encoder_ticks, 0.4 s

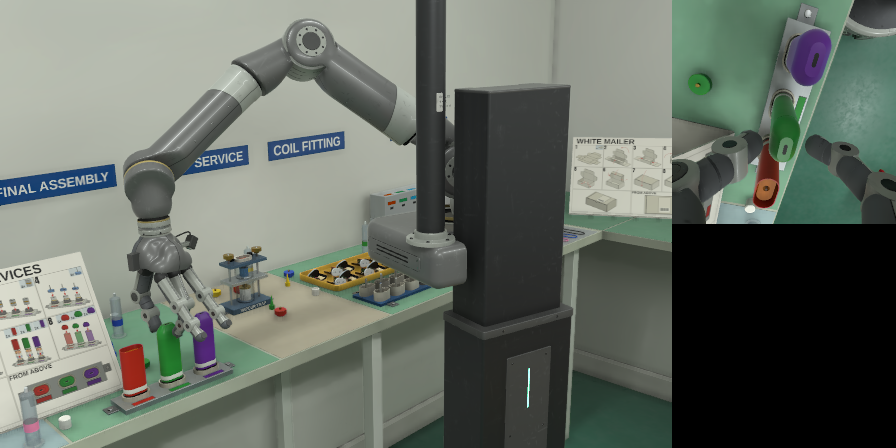R joints -60 46 28 88 -39 61 -130, 171 601 932, -4 -1 -100, -89 -46 4, 38, tips 0 -31 175, 30 125 157, 0 30 178, -30 121 160. Torso joints 796. Base. Camera -1099 910 1434, 86 -46 -24, -48 -88 -3
1369,2576,2362,3048,1605,2746,570,38,0,-31,175,30,125,157,0,30,178,-30,121,160,796,0,0,2048

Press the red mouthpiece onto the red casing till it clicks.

1401,2553,2356,2999,1612,2825,476,38,0,-32,175,30,124,158,0,30,178,-30,126,156,797,0,0,2048
